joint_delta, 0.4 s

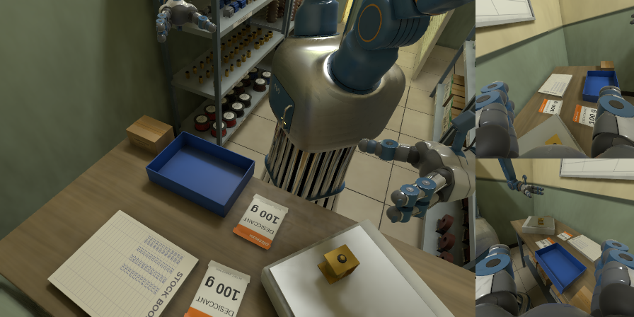R joints 23 43 10 100 50 75 -52, 459 -82 341, -10 98 -17, 99 11 5, 115, tips 0 -72 116, 15 70 117, -15 70 117. L joints 89 21 1 117 71 87 -79, 246 503 341, 94 -31 -16, -34 -92 -18, 115, tips 0 72 116, 15 -71 117, -15 -71 117. Torso joints 337. Camera 548 698 660, -21 -64 -74, -96 28 3

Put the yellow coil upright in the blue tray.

R500501500500500500500500 L321568291567702378487500t500500500i500500500m500500500 T501
